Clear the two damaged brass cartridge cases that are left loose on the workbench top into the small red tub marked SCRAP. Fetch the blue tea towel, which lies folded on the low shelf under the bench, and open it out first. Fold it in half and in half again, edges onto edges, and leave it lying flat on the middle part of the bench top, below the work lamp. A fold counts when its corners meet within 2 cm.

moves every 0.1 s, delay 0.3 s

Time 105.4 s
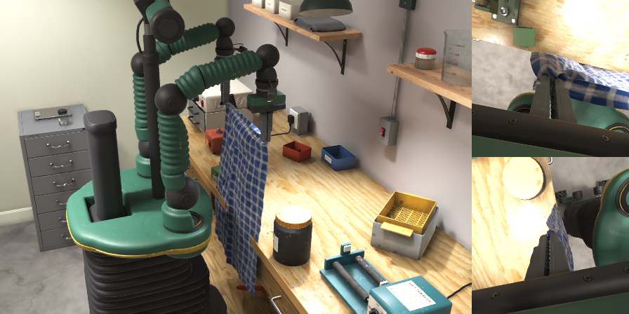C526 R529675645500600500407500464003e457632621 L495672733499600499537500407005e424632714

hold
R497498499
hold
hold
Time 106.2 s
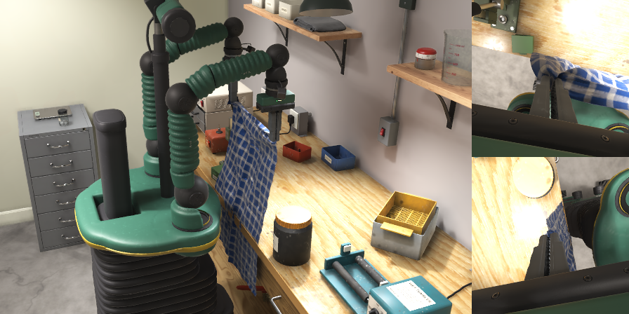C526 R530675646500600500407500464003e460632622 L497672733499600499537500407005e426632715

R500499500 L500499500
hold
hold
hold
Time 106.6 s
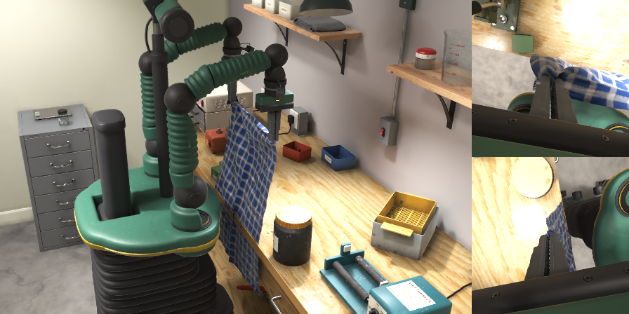C526 R530674646500600500407500464003e460632622 L496672733499600500537500407005e426632715

hold
hold
hold
hold
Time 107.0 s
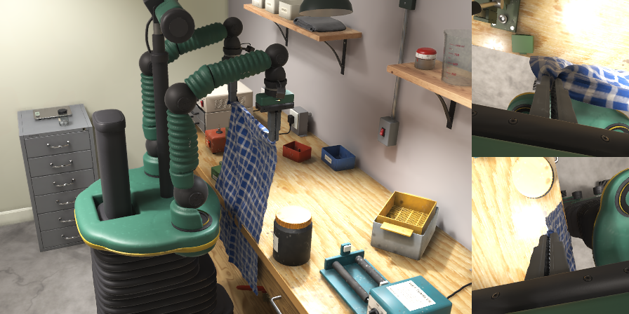C526 R530674646500600500407500464003e460632622 L496672733499600500537500407005e426632715

hold
hold
hold
hold
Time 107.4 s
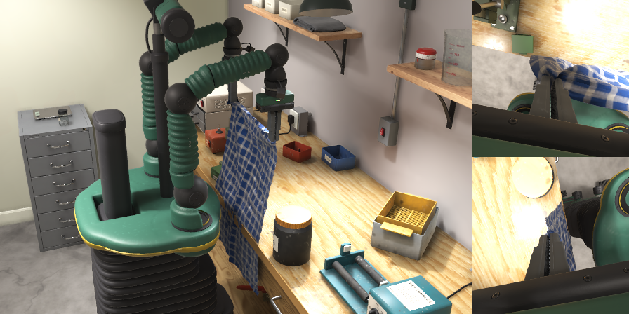C526 R530674646500600500407500464003e460632622 L496672733499600500537500407005e426632715

hold
hold
hold
hold
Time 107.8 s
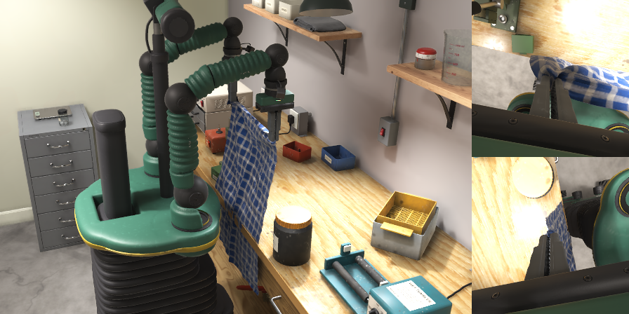C526 R530674646500600500407500464003e460632622 L496672733499600500537500407005e426632715

hold
R505504502500500498500 L505504502501500498500
R513510505500500496500 L513511505502500497500
R525518509500499493500 L524520509503500494500
R536526513501499491500 L535528513504501492500
R541530515501499489500 L541532515505501490500
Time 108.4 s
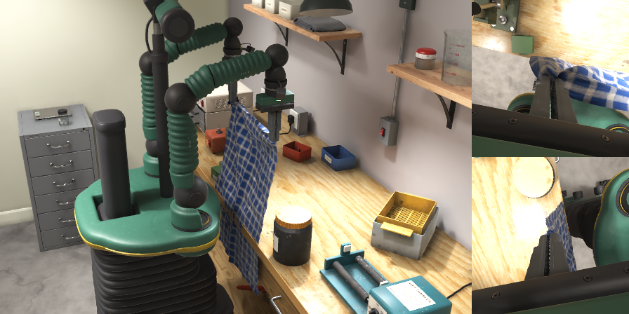C526 R532676646502600501407502464003e460632622 L498673733501600500537500407005e427631715

R543531516501499488500 L542533515506501489500
R542530516501498488500 L541533515506500489500
R542530515501498488500 L541532515505500489500
R543529516501499487500 L542532516505501489500
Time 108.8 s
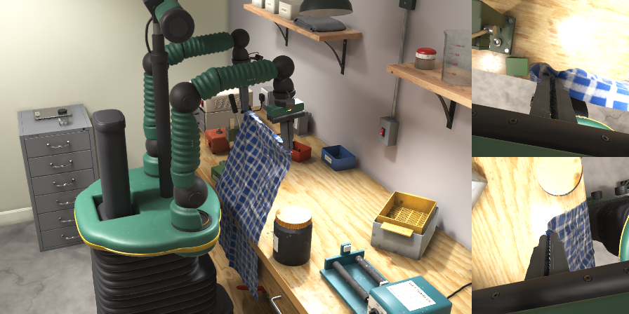C526 R547687652514599501408514462003e465631624 L513686739512599506536501407005e431631716

R544529517501499487500 L543531517506501488500
R544528517501498487500 L544530517506501488500
R544527517501498487500 L544528517506501488500
R545526517502499486500 L545527517506501488500
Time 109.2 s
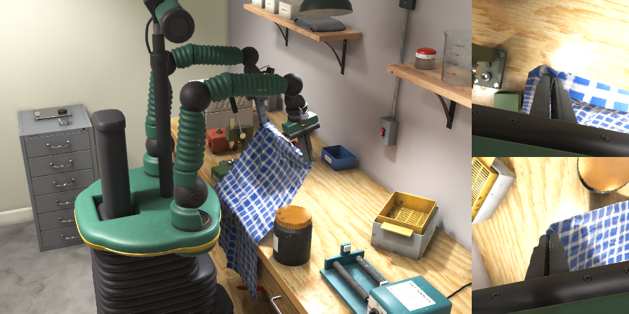C526 R565701658530595503413529461003e474632628 L531700745526596512535503406005e439632719

R545525518502499486500 L545526518506500488500
R546524518501498486500 L546525518506500488500
R547522518501498486500 L547523518507501487500
R548521519501499485500 L548521519507501487500
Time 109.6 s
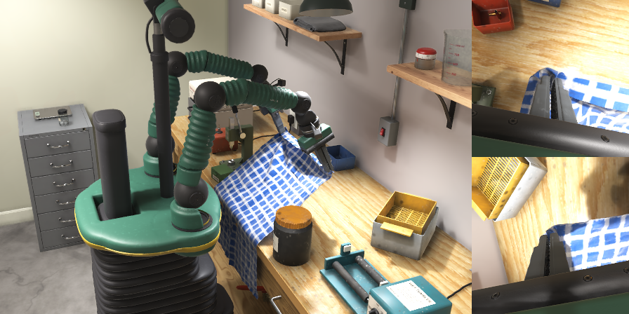C526 R585713666546589505420544460003e485635633 L550713752540589519535505406005e450635722

R548519519501499485500 L548519520507501487500
R549516520501498485500 L549517520507501486500
R550513520502498485500 L550514520507501486500
R551511520502498484500 L550511520507501486500
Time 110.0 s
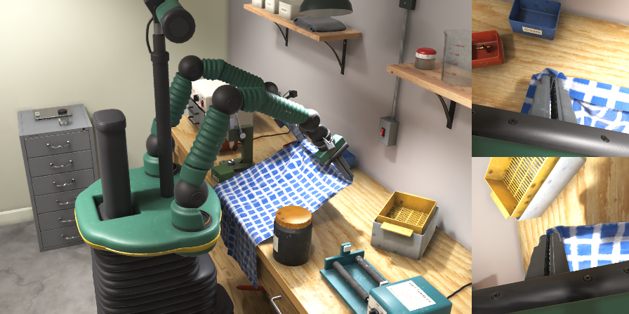C526 R605723674562578507430559459003e497641642 L571724760554580526535507407005e465641725

R550511520501499485500 L551510519506501487500
R546516520500499488500 L549515514505500490500
R542522520500499491500 L546523508504500493500
R535528518 L541529502
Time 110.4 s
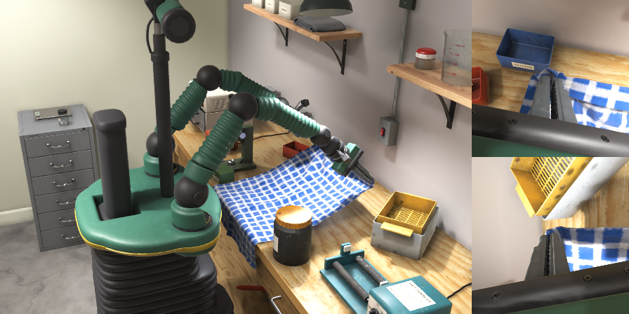C526 R626730682576564510444572459003e509653656 L592731769568566532535509407005e481652725

R529532515 L535532500
R523533511 L527533501501500498500
R519534509 L521533504
R517534508 L518533505
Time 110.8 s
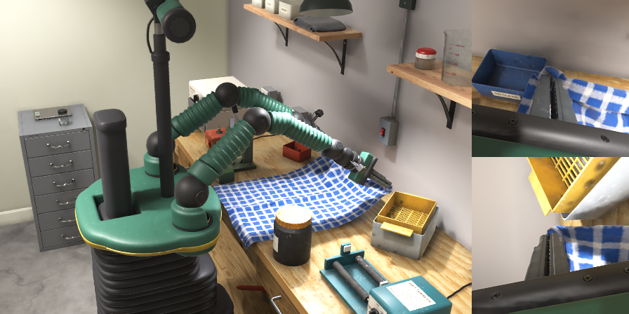C526 R643741690581557510451577458003e520671664 L611742772573559534535510407005e495670725

R516533507 L516533506
R513527505 L512527506
R508519503 L508519504
R503508501 L503508501
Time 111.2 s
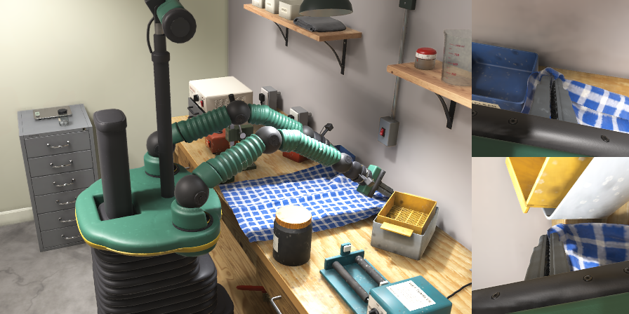C526 R652757694582557510452577458003e528689665 L621757774573558535536510407005e503688728

L499501500
hold
L499500500
R499499500
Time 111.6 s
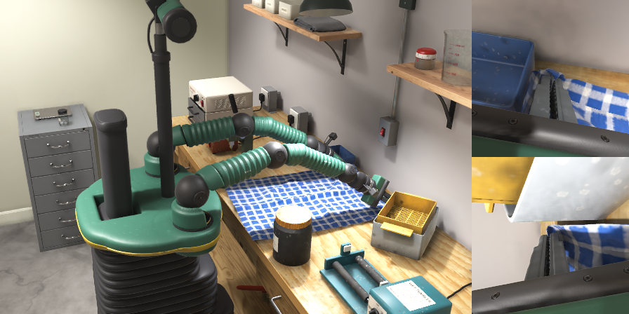C526 R656764695582557510452577458003e530696664 L624764775574558535536510407005e504695729

hold
R498497500 L498498499
R498491500 L496492499
R497483500 L494483498
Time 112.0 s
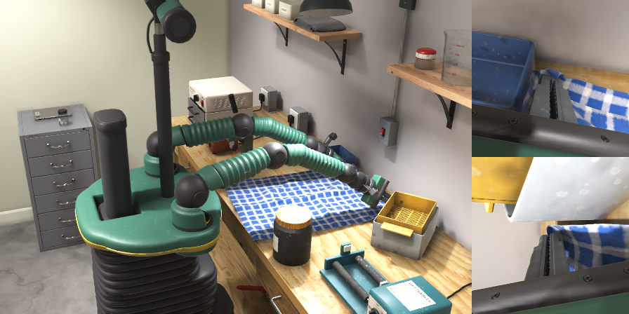C526 R656764695582556510452577458003e530696664 L624764775574558535536510407005e504695730

R496470498 L489469495
R494459498 L484458493
R493451497501500500500 L482451493
R493451497502500501500e498471483 L482449494499500501500
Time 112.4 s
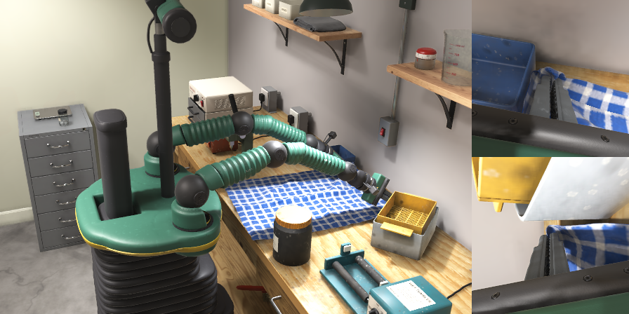C526 R656760695582556510452577458003e529691664 L623760775574558535536510407005e503687728

R493453495503499502500 L483449496498500502500
R493454494504499503500 L485449497497500502500
R492456493506499504500 L485449498497500502500
R491457492508500505500 L485448500496499502500
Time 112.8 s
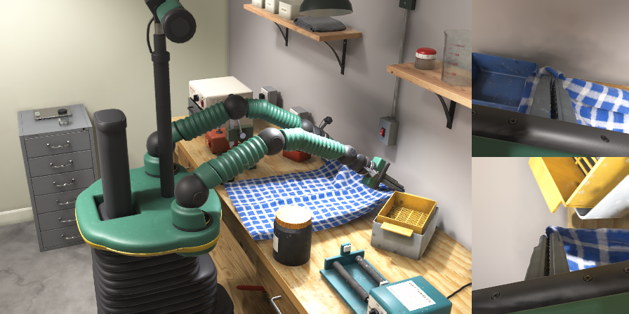C526 R653740694581557512452578459003e527677658 L616740772574558534536509407005e495669727

R490457492508499506500 L485448501495499502500
R490458492508499506500 L486448501495499502500
R490460491509499506500 L486450502496500502500
R491463492508499506500 L487453502496500502500
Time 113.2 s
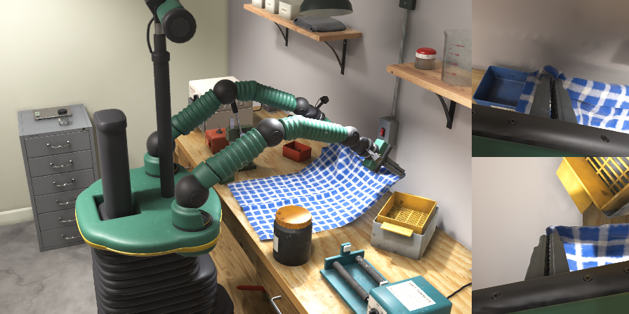C526 R650722691578560518447578466003e525667647 L610719772572562532536506407005e486658731

R493471494506499504500 L490464501497500502500
R496481495504500503500 L493476501498499501500
R499491496 L496488502
hold
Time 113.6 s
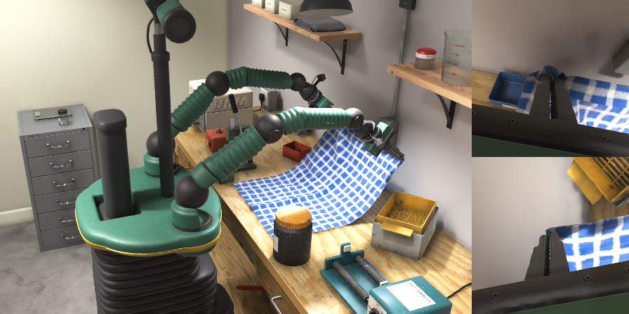C526 R647706688572564526442577474003e524662640 L605699772570566528536501407005e481654734

L499499502500500500500
R499500498
hold
hold
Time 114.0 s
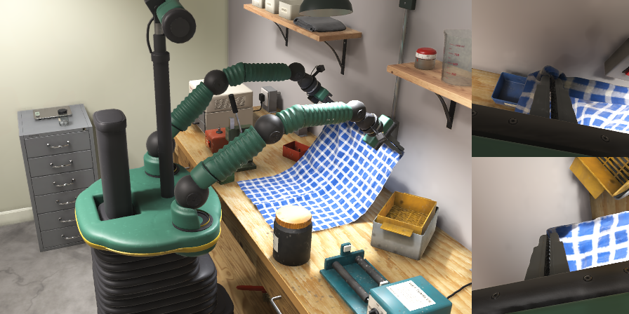C526 R646703688571565528440576476003e525662639 L604696772569567527536500407005e481654734

hold
hold
R493500494499501502500 L492499499500499503500
R484498490497501505500 L485500496498499506500
R470496484494502508500 L476501492496500510500
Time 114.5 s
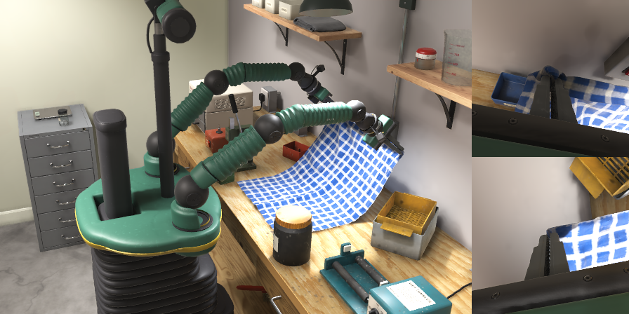C526 R646702688571565528440576476003e524662639 L604695772569567526536500407005e481654734

R459494479491503512500 L467502489495500513500
R452493477489503514500 L462502487494500515500
R450493476489503515500 L461503486493500517500
R450494475489503515500 L461504486493500518500
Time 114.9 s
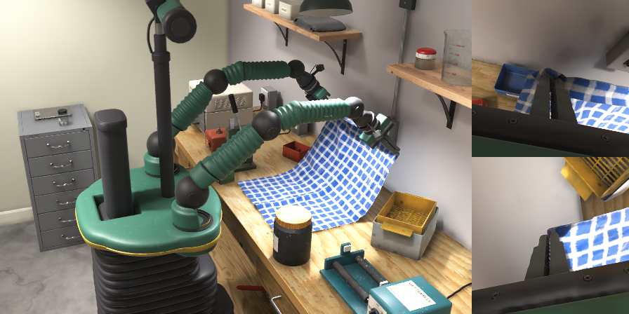C526 R637702684565572524433569473003e519655638 L598696769562575523536500407005e479652733

R452496476489503515500 L461507486493500518500
R454505477490503514500e490492497 L461513486494500518500
R457514479492503512500e489491495 L461520487494500518500
R462525481493503510500 L461528487494500518500
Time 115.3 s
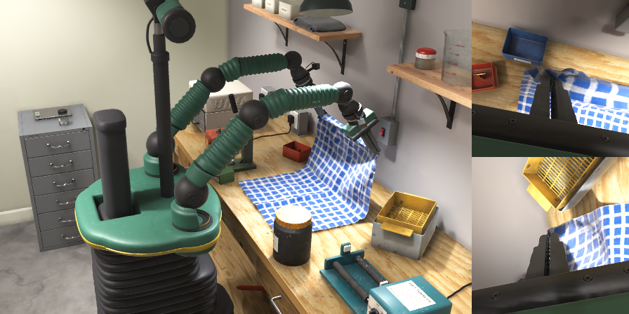C526 R617699675550586511420550467003e510647637 L582698763543589515535499406005e478652733

R465533484494502508500 L462534488494500518500
R467537485495502507500 L462538489494500518500
R467538485495502507500 L462538489495499518500
R467538485495502507500 L462537488495499518500
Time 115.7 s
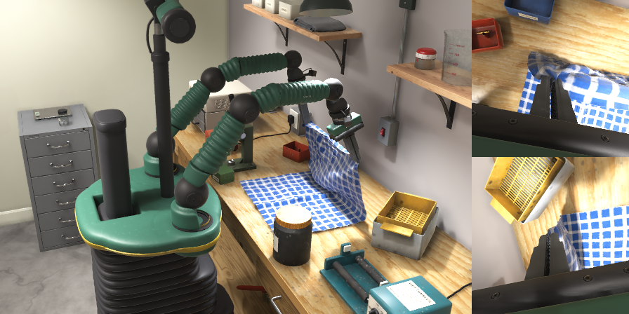C526 R600706668536593501413534465003e503642635 L567707757520598506534498406005e478652734

R467538485495501507500 L461537488495500518500
R467538485495502507500 L461537488494500518500
R467537485495502507500 L462536489494500518500
R467536486495502506500 L463536489495500518500e511513509
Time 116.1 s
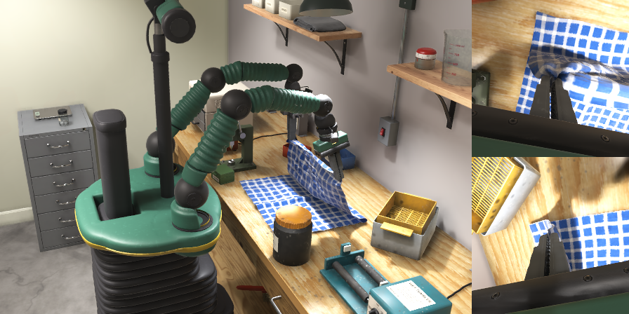C526 R586722663527596495409523464003e498640634 L552723751495600497535499406005e479653734

R469535486495501506500 L465533490495500517500e511514508
R476527488496501505500 L472525493496500513500e509512505
R484518491497501503500 L481517495498500508500
R492508494 L489508498500500504500
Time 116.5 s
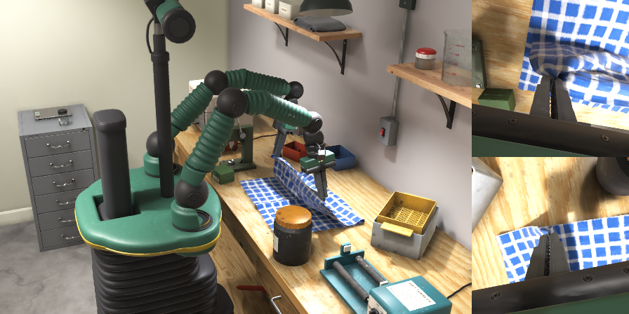C526 R572738658518598488407513465003e496639634 L537738746470595489534499406005e482657737

L495503501501500502500
R499500497
L498500502
hold
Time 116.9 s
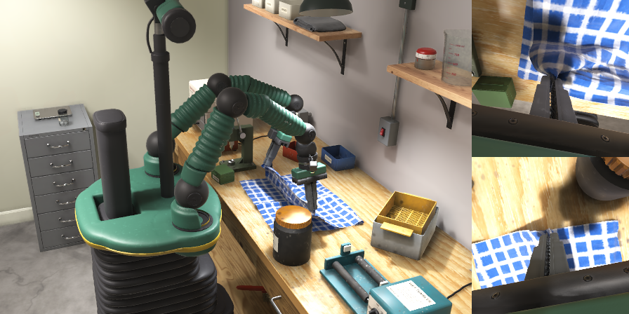C526 R566744656514598486407508465003e496639634 L530744743461591485534499406005e484658738

hold
hold
R505493499500501499500 L504494503502500498500
R510485501501501498500 L511488506503500495500
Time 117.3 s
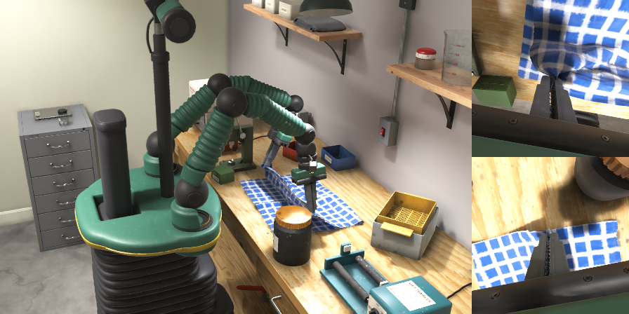C526 R566744656514598486407508465003e496639634 L530744743461591485534499406005e484659738

R518474504503500497500 L520477509504500490500
R524465507505500496500 L527469511506501486500
R528458508506501495500 L532463512507501483500
R530456509506501495500 L535461513507501482500
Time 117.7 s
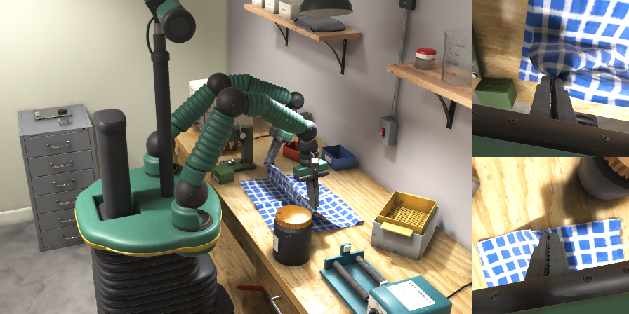C526 R570739658516598488407511465003e496639634 L535739745468594488534499406005e482657737

R531456509506501495500 L536460513506501482500
R531456510506501495500 L536460513506500483500
R531456510506501495500 L536460513507500482500
R530456510506500495500 L535460513507501482500
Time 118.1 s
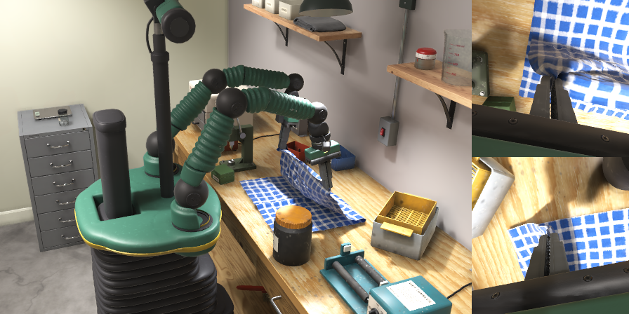C526 R582721662522598497408520467003e497639633 L550723750491600496532499405005e479653735

R528457509506500495500 L534460512506501483500
R526460509506500495500 L532462510506501484500
R521469507504501496500 L525471508505500487500
R513481504503501497500 L514481505503500492500
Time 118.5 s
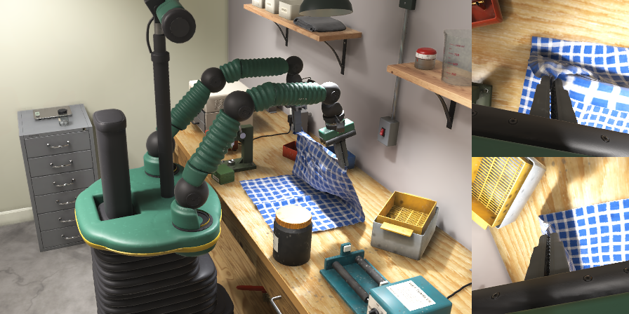C526 R595702667528596506409529469003e503642634 L565707755516599505531499405005e478652734

R501496500501500499500 L501496501500500499500
R489508497500500501500e496496494 L488509497498500505500
R478521493498500504500 L476522494497500511500
R470530490498500506500 L468530491496500515500
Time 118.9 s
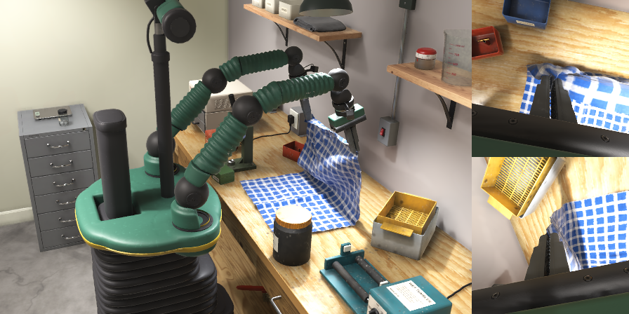C526 R601695669531594510410533471003e507645634 L572699757527596508530500405005e479653734

R467536489497500508500 L464535489495500517500
R466538489497500508500 L462536489494500518500
R466540489496500508500 L462537489494500517500
R466541489496501508500 L462538488495500516500
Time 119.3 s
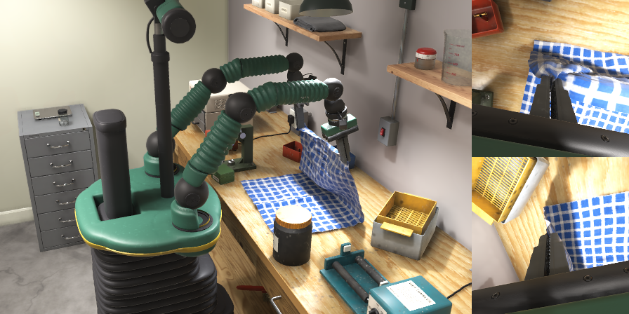C526 R590707665524597508408525470003e501641631 L561711754509600503530500405005e479653734

R466542489495501508500 L463538488496500515500
R468543490495500508500 L463538489496500514500
R470543490494500507500 L465537490496500512500
R472541491494500506500 L467534490496500511500
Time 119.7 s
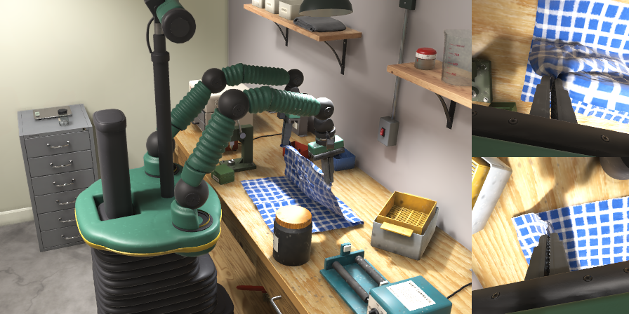C526 R576725661513599502405512470003e497639631 L545728749485599495530500405005e479653735

R478530493496500505500 L475525492497500508500
R485519496498500503500 L483515495499500506500
R492508497 L491506498
R497501499499500501500 L496501499
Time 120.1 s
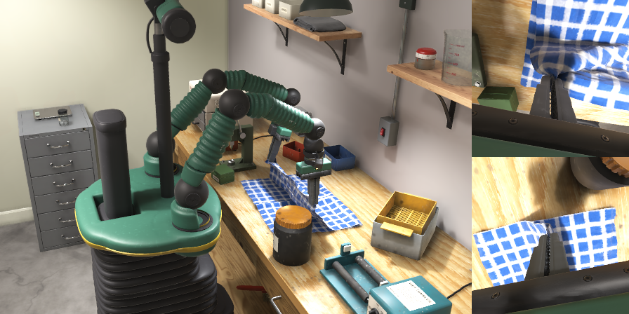C526 R565742657503600495405502469003e498640632 L532743745470595490530500405005e480654736

hold
hold
hold
hold
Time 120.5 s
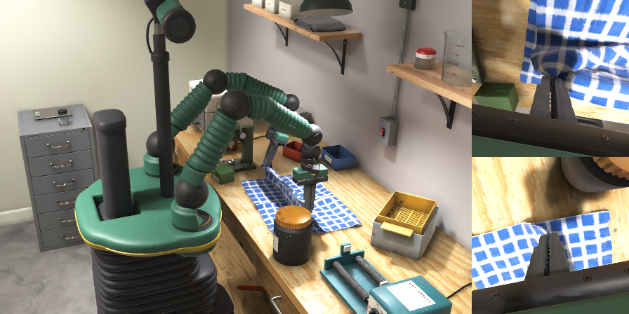C526 R563745657502600493405499469003e499640632 L530745744467594490530500405005e480654736

hold
R503493500501500499500 L504494501500500498500
R508485502501500498500 L510487503501500495500
R516473504502500496500 L518477505503500492500
R522464506503501495500 L525470507504500489500
R525458507503501495500 L529465508504501487500
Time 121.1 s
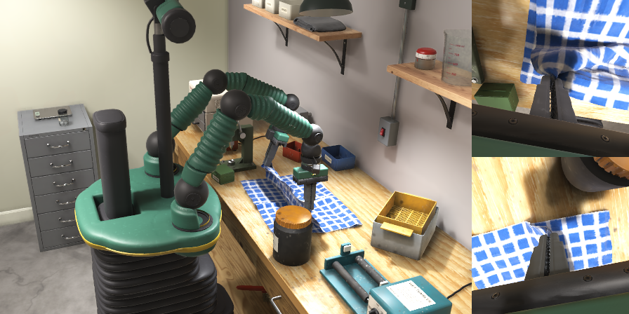C526 R565743657502600494405500469003e498640632 L532743744469595490530500405005e479654736

R527457507503501495500 L531463509504501486500
R527457507503500495500 L532463509504501486500
R528457507503500495500 L532463509504500486500
R528456507503501495500 L532462509505500485500
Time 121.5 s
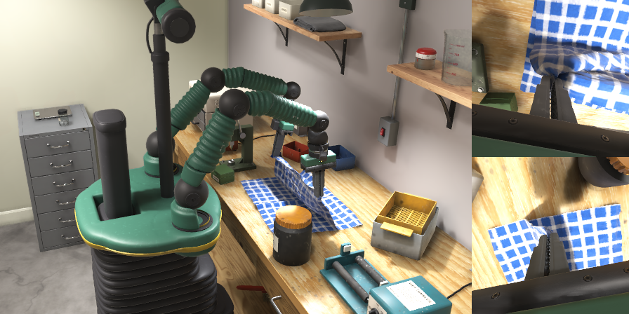C526 R574728660509600498405508470003e498640632 L543731748485599495529500404005e477651734

R527456508503501494500e516509500 L532462509505501485500
R526458507503500494500e518510501 L531463509505501486500
R524461506503500495500 L528466508504500487500
R519470505503500496500 L521474506503500490500
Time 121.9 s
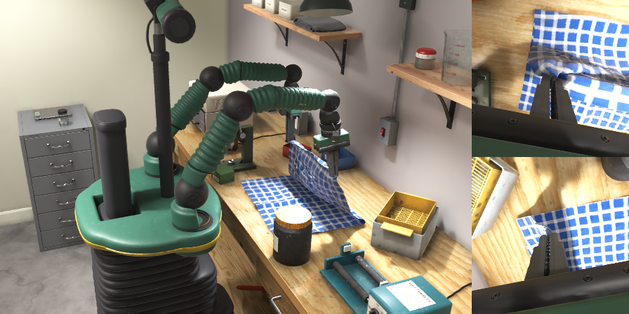C526 R587710663516599502405516472003e503642632 L557715751506600501529500404005e477651733

R511481503 L513484504502500494500
R498494500 L502494501500500499500
R486505496499500501500 L493503498499500504500
R471516492499500503500 L483511496498500509500
